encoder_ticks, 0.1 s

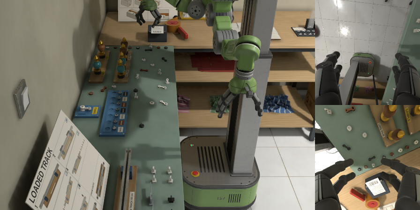R joints 23 -29 75 73 105 165 109, 407 -333 189, 2 0 -100, 89 -45 2, 60, tips 19 -38 139, 18 38 139, -18 38 138, -18 -38 138. L joints 94 -30 88 58 110 159 -160, 53 565 210, 0 0 -100, 100 7 0, 126, tips 18 74 147, 18 -74 147, -18 -74 147, -18 74 147. Torso joints 753. Base. Camera 348 1728 1016, 0 -83 -56, -100 0 -1
2308,1720,2906,2874,3246,3924,3290,60,19,-38,139,18,38,139,-18,38,138,-18,-38,138,3121,1712,3050,2712,3305,3858,226,126,18,74,147,18,-74,147,-18,-74,147,-18,74,147,753,0,0,2048

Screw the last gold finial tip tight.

2312,1694,2938,2862,3242,3925,3284,60,19,-38,139,18,38,139,-18,38,139,-18,-38,139,3121,1712,3050,2711,3305,3858,226,126,18,74,147,18,-74,147,-18,-74,147,-18,74,147,753,0,0,2048
